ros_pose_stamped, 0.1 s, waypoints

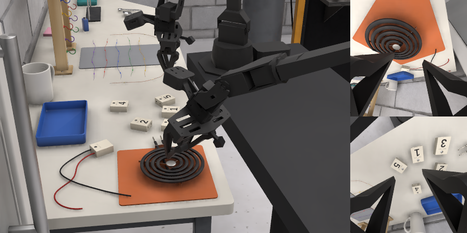R 335 -195 119, 7 -2 -100, 28 96 0, 50. L 387 134 89, 37 -37 -85, 82 56 12, 52. Camera 586 959 639, -20 -85 -49, -97 23 0
right_pose: {position: {x: 0.3348, y: -0.1954, z: 0.1190}, orientation: {x: 0.139, y: 0.990, z: -0.004, w: 0.038}}
right_gripper: {position: 0.0500}
left_pose: {position: {x: 0.3875, y: 0.1340, z: 0.0887}, orientation: {x: 0.465, y: 0.842, z: -0.076, w: 0.264}}
left_gripper: {position: 0.0520}

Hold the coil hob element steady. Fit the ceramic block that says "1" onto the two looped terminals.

right_pose: {position: {x: 0.3338, y: -0.1611, z: 0.0676}, orientation: {x: 0.164, y: 0.985, z: 0.002, w: 0.046}}
left_pose: {position: {x: 0.4094, y: 0.1395, z: 0.0644}, orientation: {x: 0.496, y: 0.811, z: -0.088, w: 0.297}}
